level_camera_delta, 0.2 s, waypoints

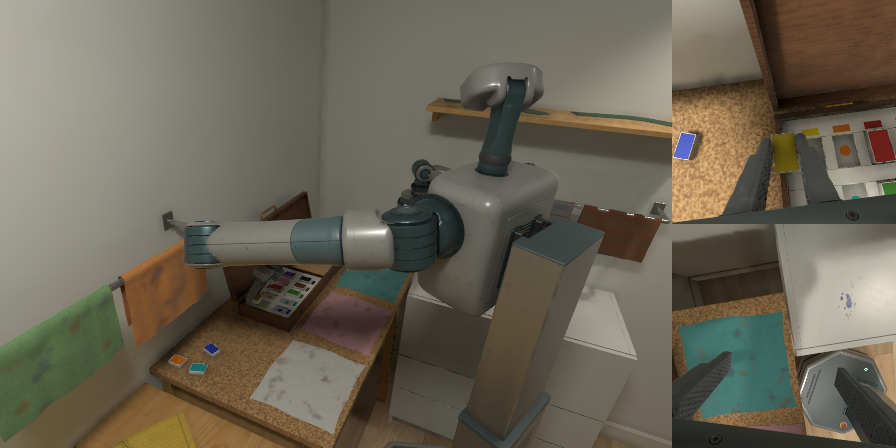R 336 696 1354, 0 100 0, 75 0 -66, 128. L -243 801 1063, -43 88 17, 38 0 92, 29. Base. Camera 910, 2 44 90, 100 -4 0

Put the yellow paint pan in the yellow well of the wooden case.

R501500500500500500500 L518513532501501500497 B500500500
